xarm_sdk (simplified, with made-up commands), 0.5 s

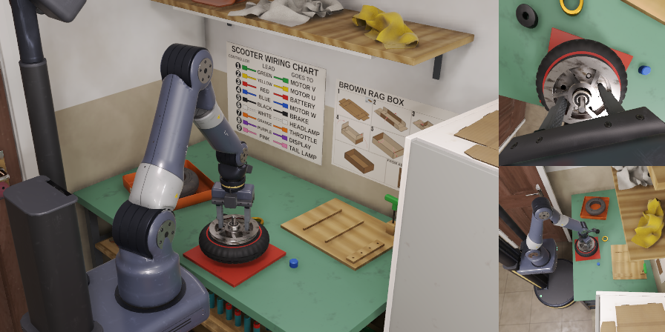R 421 105 108, 0 0 -100, 59 -81 0, 63. Base. Camera -595 -1011 1060, 62 64 -45, 72 -70 -1
arm.set_servo_cartesian([421.0, 104.5, 108.2, 179.8, -0.1, 35.8])
arm.set_gripper_position(484)
base.move(0.0, 0.0, 0.0)

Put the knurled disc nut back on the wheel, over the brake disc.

arm.set_servo_cartesian([467.6, 126.7, 121.0, 179.8, -0.1, 32.3])
base.move(0.2, 0.0, 0.0)
